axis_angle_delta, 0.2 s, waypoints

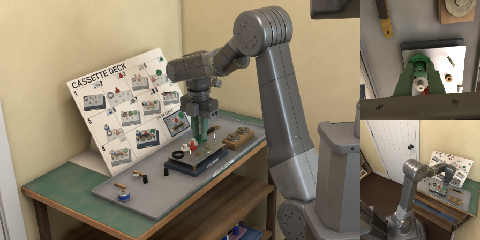R 518 204 863, 0 0 -100, -67 -75 0, 20. Base. Camera -882 353 1531, 91 -6 -40, -8 -100 -4

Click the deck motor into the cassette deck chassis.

position: 0.1 0.0 1.3; rotation: 0.75 -0.65 -0.14 0.1; gripper: 2.7
base: 0.0 0.0 0.0
